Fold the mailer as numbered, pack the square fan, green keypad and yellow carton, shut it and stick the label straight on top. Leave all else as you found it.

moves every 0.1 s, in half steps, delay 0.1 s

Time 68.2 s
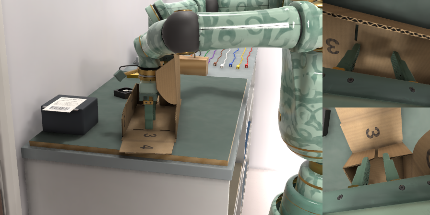C518 R498598605500600500600500493028e540544664 L492610562500600500508500600064e511535495

L484420483503500493460
L471428467504500489474
L459440455505500485500
L450464442506500489500
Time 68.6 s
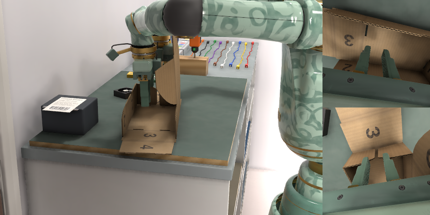C518 R498598605500600500600500493028e540544664 L488595558505600502508498600024e512528491

L444486431506500497500
L443500426504500501500
L444510429503500504500
L451534438503498506500e510520468
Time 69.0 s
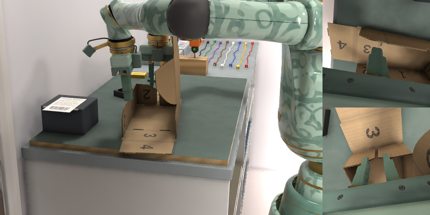C518 R498598605500600500600500493028e540544664 L477590544509599506508493599000e514529482

L465560454503498507500
L478580472502500510500
L490584492500500510500
L502560522500500508500
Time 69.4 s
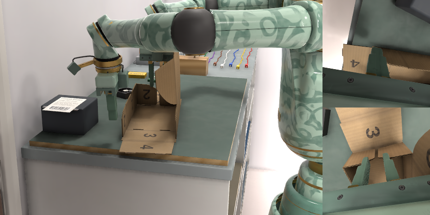C518 R498598605500600500600500493028e540544664 L469601533504600509508491599000e516536476

L513530544
L528512539
L541506523500500498500
L549500513500500492500e502490491
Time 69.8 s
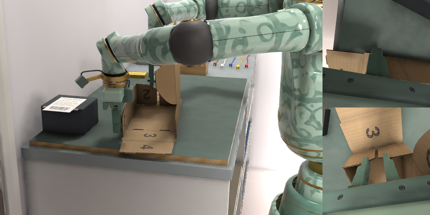C518 R498598605500600500600500493028e540544664 L473610539500600508508492599000e515540479

L553498512501500484500e500488498
L551498521498500480500
L545500532498502478500
L535502544499502484500
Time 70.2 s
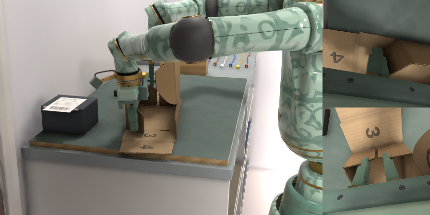C518 R498598605500600500600500493028e540544664 L485609544512599508507491599000e515539480

L522502553500500492500
L507500556500500500500
L492502554501500506500
L480502547502500512500
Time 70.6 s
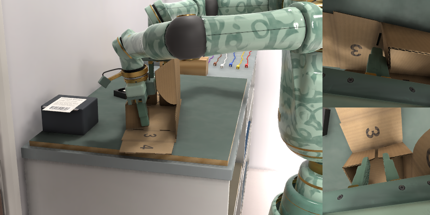C518 R498598605500600500600500493028e540544664 L489609553517598507507491599000e513539487

L475502537501500516500
L474502525500498512500
L482502514
L504500491501500494500
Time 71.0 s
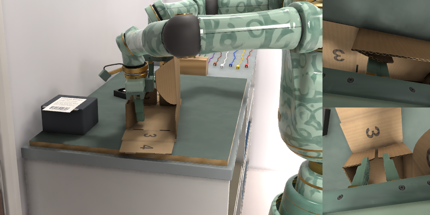C518 R498598605500600500600500493028e540544664 L485609561507599508507491599000e512540494

L525500469499502484500
L525500452499502482500
L514500446499500484500
L500502445e509494462
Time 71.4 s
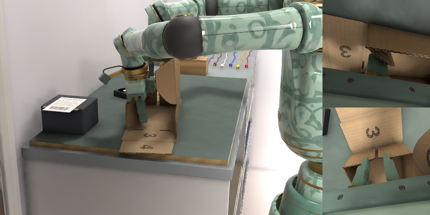C518 R498598605500600500600500493028e540544664 L489609554517598508507491599000e513540487

L491502451
L490502471
L496502491
L498502498
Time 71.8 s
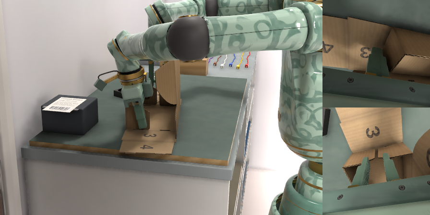C518 R498598605500600500600500493028e540544664 L488609546519598508507491599000e514539482

hold
hold
hold
L496502503
L494504503
